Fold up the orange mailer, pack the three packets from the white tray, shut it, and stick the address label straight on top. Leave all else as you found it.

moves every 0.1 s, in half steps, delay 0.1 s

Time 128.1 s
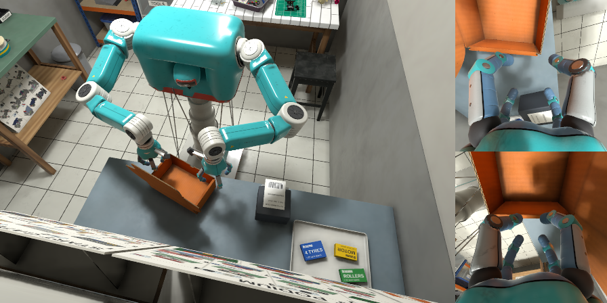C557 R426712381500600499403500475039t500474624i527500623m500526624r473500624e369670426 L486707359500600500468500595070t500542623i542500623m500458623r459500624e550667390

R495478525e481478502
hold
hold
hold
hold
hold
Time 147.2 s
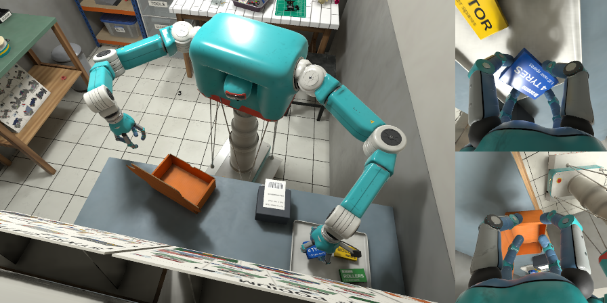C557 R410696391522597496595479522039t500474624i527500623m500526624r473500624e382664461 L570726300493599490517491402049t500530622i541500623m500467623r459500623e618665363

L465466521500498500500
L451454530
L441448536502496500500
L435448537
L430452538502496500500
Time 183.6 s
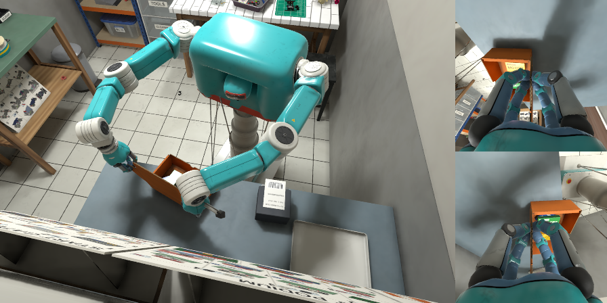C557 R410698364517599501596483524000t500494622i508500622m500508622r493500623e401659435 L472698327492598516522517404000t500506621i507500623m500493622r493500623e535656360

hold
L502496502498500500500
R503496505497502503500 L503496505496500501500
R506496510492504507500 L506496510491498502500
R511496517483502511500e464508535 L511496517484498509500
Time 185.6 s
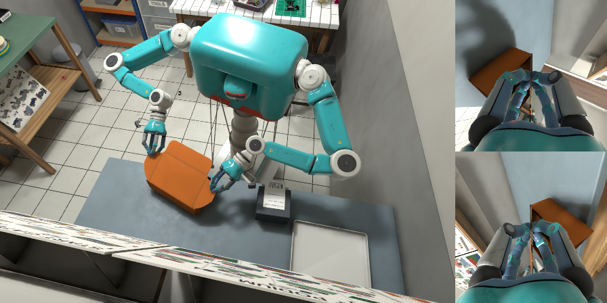C557 R423711386484541410584554509001t500494622i507500622m500508622r493500623e380689486 L485711349427541445529447421001t500507622i507500622m500493623r493500623e595691360

R507548514459486520500 L510552508463514529500t500472475i462500457
R504540511475490513500i463500460m500461457 L509542506478508518500i463500459m500539455r539500455
R503524507494498501500t500533471i462500458 L507526504497502505500t500469472i463500457
R497498495518508481500e484466472 L499500494524494493500e485464472
R492476488539514470500e464408431 L494478489545486479500e457402433
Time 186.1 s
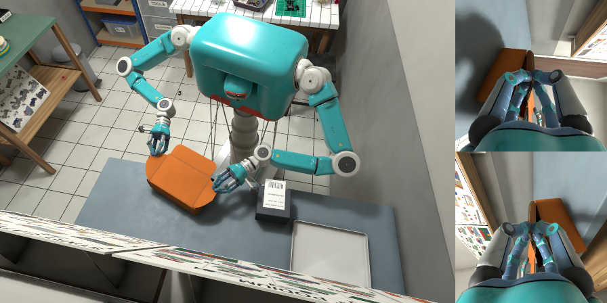C557 R425715388487519403575566502004t500492623i506500621m500509623r493500623e382694490 L486716351419518445531434432004t500509622i505500622m500492623r493500623e599697364

R489466483548518467500e469392424 L491466484551482472500e443374431
R486460479549518470500 L488458479550482468500t500470473
R481456473553516473500 L485454472546482465500
R480456471554516475500t500531472i461500456 L482454470545484463500t500471475m500539456
R477456466556516477500 L479454465546484459500
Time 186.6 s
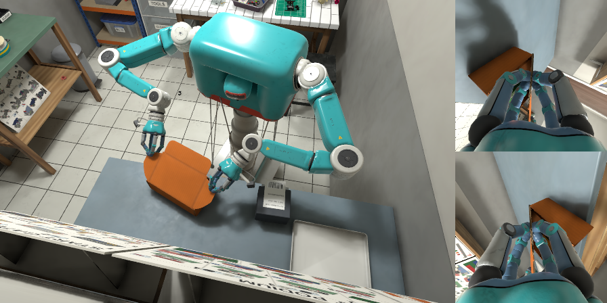C557 R422706382484564425591540515001t500494623i507500622m500508622r493500623e378668471 L483707346440564452528460413001t500507621i506500622m500493622r493500623e583667351

R473462462560514480500 L475458462546486457500
R480470469548520478500 L480466471542480468500
R493484486526534475500 L490484488533466489500
R502494498509546475500 L498496502526456502500
R506498501505548477500i461500454m500462458 L497496505523452505500
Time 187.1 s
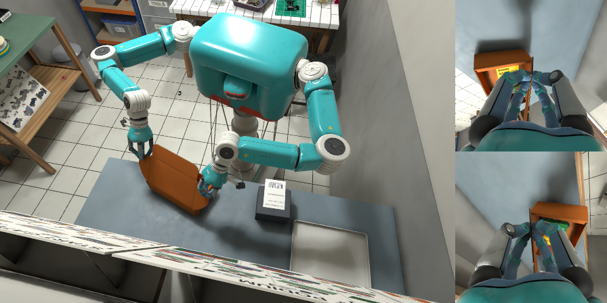C557 R418700376491590458599512504001t500493623i507500622m500508622r493500623e383660458 L479701340466590472541488410001t500507621i506500622m500493622r493500623e569658350

R507498497507550479500 L495498505523450505500
R507500495507550479500 L492498507522450505500i462500455m500539457
R514502501502554482500 L495500513517446506500
R521506509493558486500 L497504524510442512500
R527510510486560491500 L496508530503440517500
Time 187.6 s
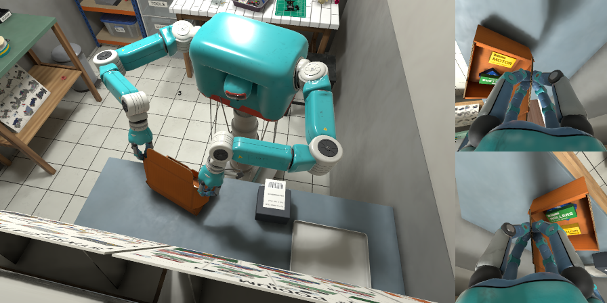C557 R421701376491593463590492457001t500493623i507500622m500508622r493500623e385663455 L478701342472593475579508439001t500507622i506500622m500493622r493500623e565661350

R529510508484562490500 L493510531502438519500
R529510506484558490500 L492510529502440519500
R527510506484554490500 L492510527502446521500
R528510504482552490500i461500453m501462459 L490510527500448520500e479506504
R526510502482552490500 L489510524502450521500e474504505
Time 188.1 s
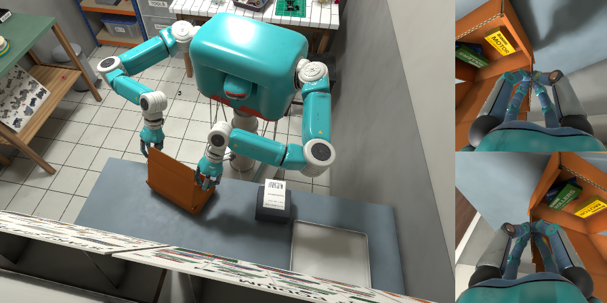C557 R428703378479587457553473420001t500493623i507500622m500508622r493500623e388669450 L477704349470587461595528489001t500508622i506500622m500493622r493500623e561665351

R524514501477548493500 L489512522497452524500
R525518505470542498500 L493518523488458528500
R522524511464528507500 L499524524478470528500
R517528514461512518500e508532502 L506528522468486526500
R513526517466502523500e505524503 L511526517465500521500
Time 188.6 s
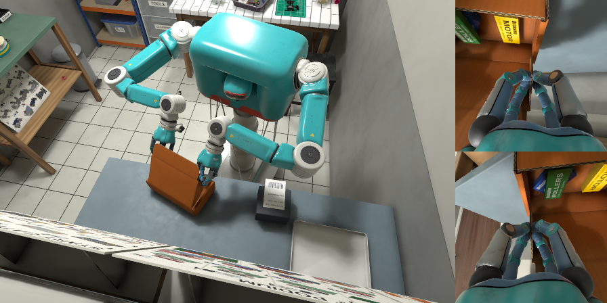C557 R433708379463573443522447418001t500493623i507500622m500508622r493500623e392678448 L475708354466573441583553517001t500508622i506500622m500493622r493500623e558673353

R509518514477494522500 L512520511469506512500
R503514513483490521500 L510514508472508504500t500471476i462500454m501538458
R501512513485490521500t501531473m501463460 L509512508473508502500
R502508509490492516500 L507510506479506502500
R503504505496498509500
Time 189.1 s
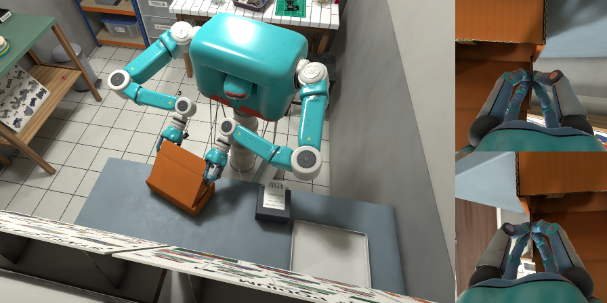C557 R434713382455552427539438432001t500493623i507500622m500508622r493500623e392682450 L477713357455551427578563496001t500507622i506500622m500493622r493500623e560678353

R502498502499500504500
hold
Rt501531473i461500452m501463460
Rt500518488i474500479m501477483r525500480
Rt500499500i499500500m500499500r501500500
R503496503t500499500i501500500m500502500r499500500
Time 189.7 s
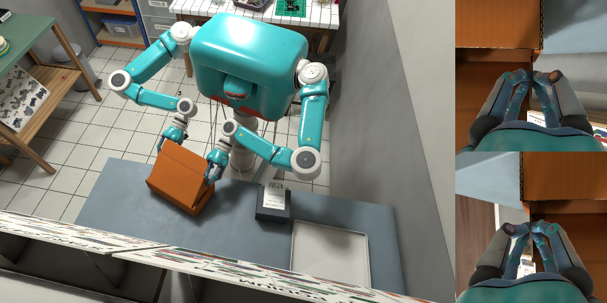C557 R434713382455550426541438433002t500493623i507500622m500508622r493500623e392682450 L478714357454550426578563494001t500507622i506500622m500493622r493500623e560678353

R505492507502500502500t500498500i503500500m500503500r497500500
R507486514504498501500t500497499i503500499m500504499r497500499 Lt501472476i461499453m501538458r539499454
R512480521507498497500t500492499i507500499m500508500r492500499
R517476526507500495500t500483499i518500500m500518500r482500499 Lt501471476m501538459
R518476529509500496500t500479499i521500500m500520501r476500499 Lt501472476i461499453m501538459
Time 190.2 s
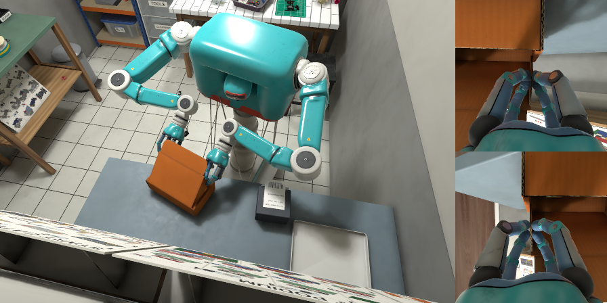C557 R436710386456553428541440431015t500486623i513500622m500514622r487500623e392681450 L478714357454550426578563494001t500507622i506500622m500493622r493500623e560678353

R510478529509500496500t500485500i516500501m500515501r483500500 Lt501472476i461499453m501538459
R500482529509500496500r491500501 L500498500498500500500t501472476m501538458r539499454
R482490527507498497500e478484524 Lt501472476i461499452m501538458r539499454
R464496525504498501500i502500500e465480541 Lt501472476i461499452m501538458r539499454
R455500521501500496500e462484555 Lt501472476i461499452m501538459r539499454
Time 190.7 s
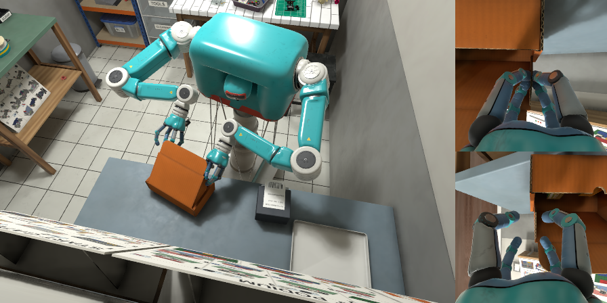C557 R435707393458559431540444427050t500468623i531500623m500531623r468500623e388677454 L477714357454550427578563494001t500507622i506500622m500493622r493500623e560678353

R452502512501504486500 Lt501472476i461499452m502538459r539499454
R457500501504510472500 Lt501472476i461499452m502538459r539499454
R469498491509514457500 Lt501472476i461499452m502538459r539499454
R477498483511516447500 Lt501472476i461499452m502538459r539499454
R482496480512518443500 Lt501472476i461499452m502538459r539499454
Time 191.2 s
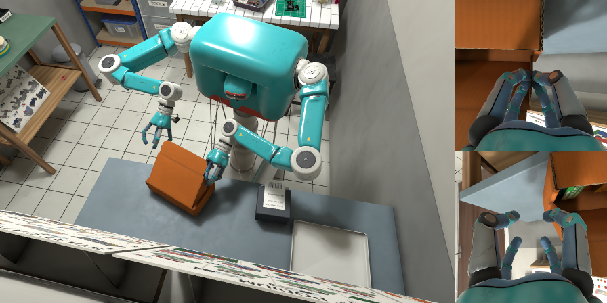C557 R424708394470572438519440422050t500468623i532500623m500531623r468500623e380674468 L477714357454550426578563494001t500507622i506500622m500493622r493500623e560678353

R482496480513518441500 Lt501472476i461499452m502538459r539499454
R482496480513518441500 Lt501472476i461499452m502538459r539499454
R482496480513518441500 Lt501472476i461499451m502538459r539499454
R482498480513516441500 Lt501472476i461499451m502538459r539499454
R482498480513516441500 Lt501472476i461499451m502538459r539499454
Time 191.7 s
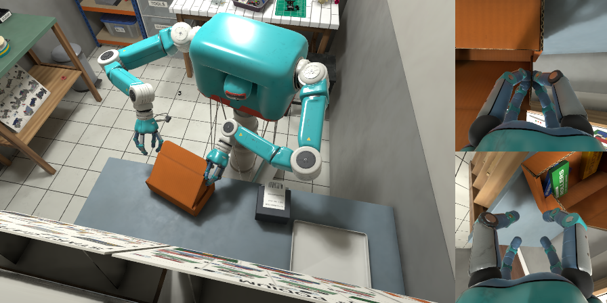C557 R420708388506587450473453416050t500468623i532500623m500531623r468500623e378676475 L477714357454550426578563494001t500507622i506500622m500493622r493500623e560678353

R484498480513518441500 Lt501472476i461499451m502538459r539499454
R484498480514518444500 Lt501472476i461499451m502538459r539499453
R484498480514518444500 Lt501472477i461499451m502538459r539499454
R484500480513518441500 Lt501472477i461499451m502538459r539499454
R484500480513518441500 Lt501472477i461499451m502538459r539499454
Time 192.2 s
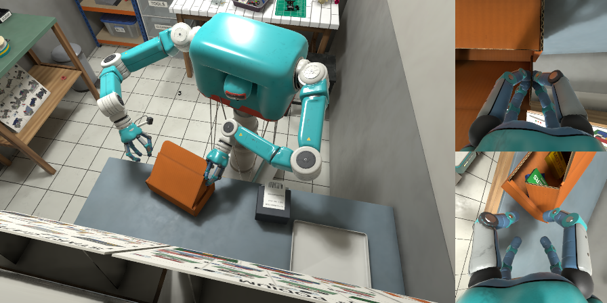C557 R416707382545578458442489419050t500468623i532500623m500531623r468500623e380683474 L477714357454550426578563494001t500507622i506500622m500493622r493500623e560678353

R485500483511516447500 Lt501472477i461499451m502538460r539499454
R487498485509514457500 Lt501472477i461499451m502538460r539499454
R491500492506510471500 Lt501472477i461499451m502538460r539499454
R498498498 Lt501472477i461499451m502538460r539499454
Lt501472477i461499451m502538460r539499454
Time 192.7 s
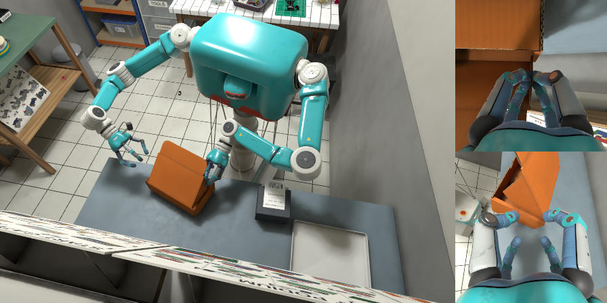C557 R413708378568559457435521427050t500468623i532500623m500531623r468500623e383688472 L477714357454550426578563494001t500507622i506500622m500493622r493500623e560678353

Lt501472477i461499451m502538460r539499454
Lt501472477i461499451m502538460r539499454
Rt500479501i519500501m500518501r509500502 Lt501472477i461499451m502538460r539499454
Rt500475501i521500501m500521501r513500499 Lt501472477i461499450m502538460r539499454
Rt500478500i521500500m500521500r519500493 Lt501472477i461499450m502538460r539499454
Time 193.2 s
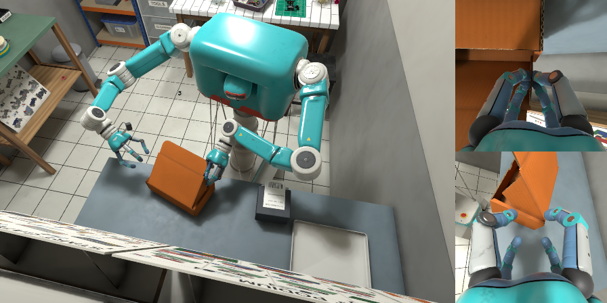C557 R413707378568560457435521427077t500453624i544500624m500543624r473500625e383688472 L477714357454550426578563494001t500507622i506500622m500493622r493500623e560678353

Rt500485500i515500500m500518499r519500493 Lt501473477i461499450m502538460r539499454
Rt500489500i511500500m500514499r518500491 Lt501473477i461499450m502538460r539499454
Rt500490499i508500500m500511499r517500489 Lt501473477i461499450m502538460r539499454
Rt500492499i508500500m500509499r516500488 Lt501473478i461499450m502538460r539499454
Ri507500499m500507499r515500487 Lt501473478i461499450m502538460r539499454
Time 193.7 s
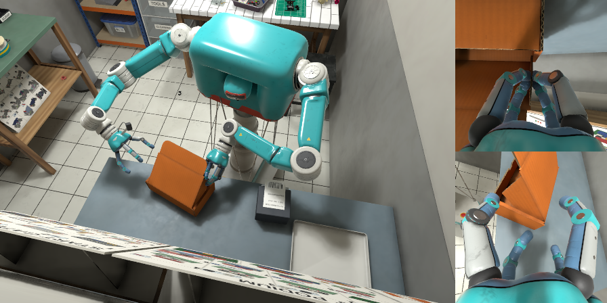C557 R413707378568560457435521427117t500433623i561500624m500563623r500500611e383688472 L477714357454550426578563494001t500507622i506500622m500493622r493500623e560678353

Ri507500499r513500486 Lt501473478i461499450m502538460r539499454
Ri507500499m500502500r512500485 Lt501473478i461499450m502538460r539499454
Ri506500499r510500485 Lt501473478i461499450m502538460r539499454
Ri506500499r507500486 Lt501473478i461499450m502538460r539499454
Ri505500499r504500489 Lt501473478i461499450m502538460r539499454
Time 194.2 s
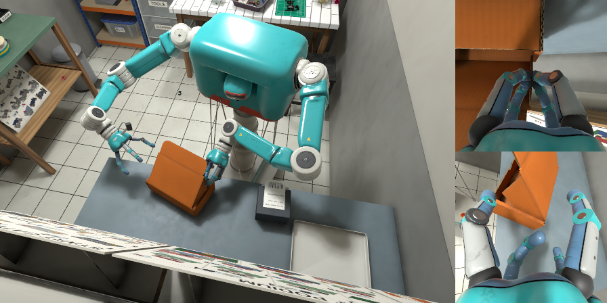C557 R413707378568560457435521427124t500431623i572500623m500568623r517500588e383688472 L477714357454550426578563494001t500507622i506500622m500493622r493500623e560678353

R502506498495500495500r501500491 Lt501473478i461499449m502538460r539499454
R508524493489498485500r500500493 Lt501473478i461499449m502538460r539499454
R513540488481498475500r500500495 Lt501473478i461499449m502538460r539499454
R516546485476496470500r500500497 Lt501473478i461499449m502538460r539499454
R522548484476494470500 Lt501473478i461499449m502538460r539499454
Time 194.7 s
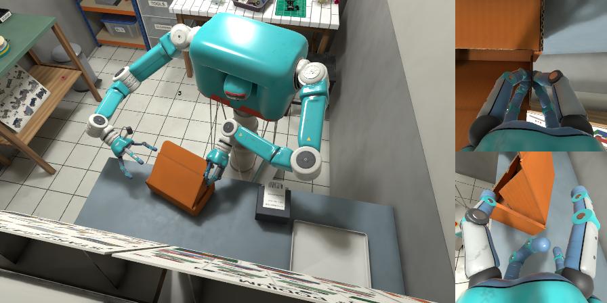C557 R416715375577542452440522423124t500431623i575500622m500568623r517500580e389699472 L477714357454550426578563494001t500507622i506500622m500493622r493500623e560678353

R526540483477494473500 Lt501473478i461499449m502538460r539499454
R530528486483494476500 Lt501473478i461499449m502538460r539499454
R529516488489494483500 Lt501473478i461499449m503538460r539499454
R527506487492496490500 Lt501473478i461499449m503538460r539499454
R523500487495500495500 Lt501473478i461499448m503538460r539499454
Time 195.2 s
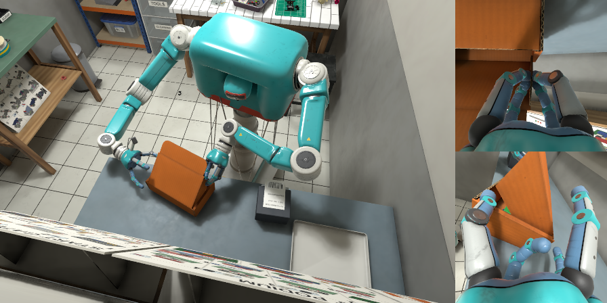C557 R423722371586519452449521417124t500431623i575500622m500568623r517500579e398709466 L477714357454550426578563494001t500507622i506500622m500493622r493500623e560678353

R521500488 Lt501473478i461499448m503538460r539499454
R518500492e503500495 Lt501473478i461499448m503538460r539499454
R513500495498500500500e501498496 Lt501473478i461499448m503538460r539499454
R509500496 Lt501473478i461499448m503538460r539499454
Lt501473478i461499448m503538460r539499454
